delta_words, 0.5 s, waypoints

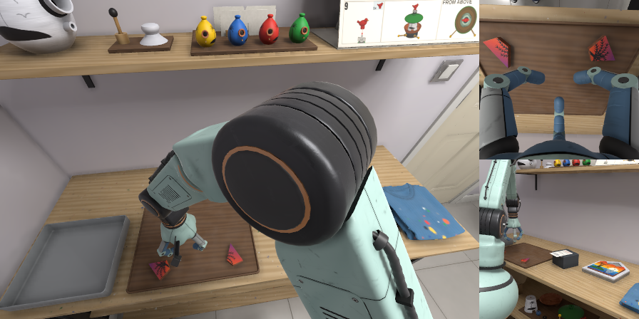R -161 611 252, 1 100 0, -94 0 35, 49, tips 0 -32 134, 28 16 133, -28 16 134. Base. Head -8 45. Camera 717, 0 71 71, 100 0 0

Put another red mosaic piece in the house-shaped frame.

R left 85 down 41 near 42 cw 4 open 1i500500500m500500500 B500500500
